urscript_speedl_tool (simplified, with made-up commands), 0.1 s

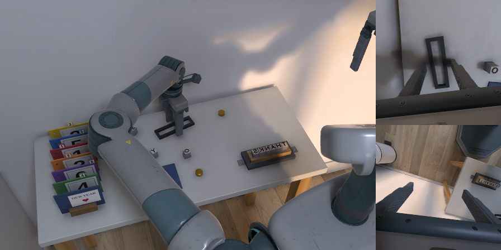R 533 771 919, 0 100 0, -90 0 -43, 128. L -63 1068 925, 0 100 0, 49 0 -87, 64. Base. Camera 1083, -1 76 66, 100 1 0

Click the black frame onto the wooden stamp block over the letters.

right: speedl(in_tool([0.000, 0.000, 0.000, 0.00, 0.00, 0.00]), a=5)
right: rq_move(0)
left: speedl(in_tool([-0.006, 0.003, -0.001, 0.00, 0.00, 0.00]), a=5)
left: rq_move(128)
set_base([0.000, 0.000, 0.00])
